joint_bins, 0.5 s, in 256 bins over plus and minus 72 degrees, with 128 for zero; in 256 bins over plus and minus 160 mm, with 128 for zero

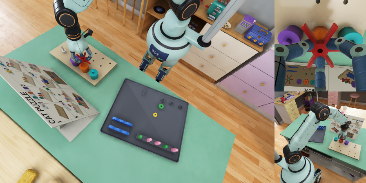R joints 31 37 90 6 45 -96, 460 -282 113, 0 0 -100, 47 88 0, 21, tips 0 -19 146, 17 9 146, -16 9 146. Torso joints 274. Base. Camera 697 154 688, -41 -13 -90, -57 81 14

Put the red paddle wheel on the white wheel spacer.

144 147 93 129 145 114 12 128 128 128 128 128 128 128 129 128 128 128 128 128
